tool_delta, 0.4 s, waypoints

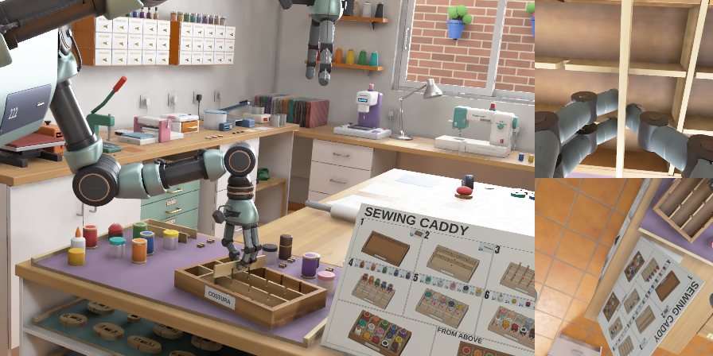R 95 62 1159, 0 100 0, -1 0 100, 126, tips 0 -75 146, 12 74 147, -12 74 147. L -24 509 1440, 6 100 -4, -74 8 66, 0, tips 0 7 145, 12 -9 146, -12 -9 146. Base. Camera 1436, 2 21 98, 100 -7 0

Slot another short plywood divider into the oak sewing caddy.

R500500500500500500500 L500497507500500502500t500481490i500517492m500517492 B500500500
